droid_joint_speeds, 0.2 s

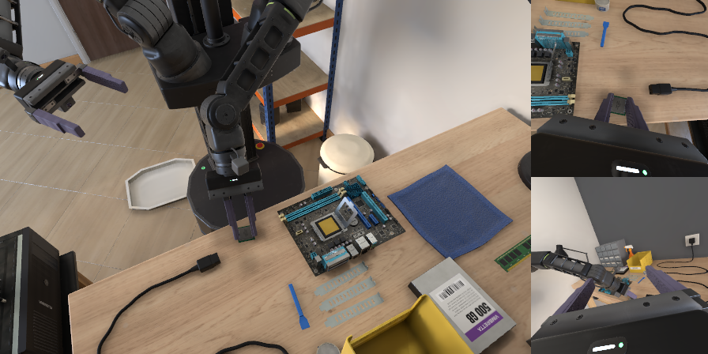R joints -29 -29 -79 127 52 64 55, 408 -355 282, 78 62 -7, 62 -78 -8, 110. L joints -20 68 26 76 96 -46 74, 622 -185 19, 52 -13 -85, -24 -97 0, 27. Torso joints 594. Camera 981 -256 656, -58 22 -78, 42 90 -7

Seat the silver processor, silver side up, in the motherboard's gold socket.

[0.00, 0.00, 0.00, 0.00, 0.00, 0.00, 0.00, 0.00, 0.05, -0.10, 0.07, 0.05, 0.07, -0.02, -0.16, 0.78, 0.000]
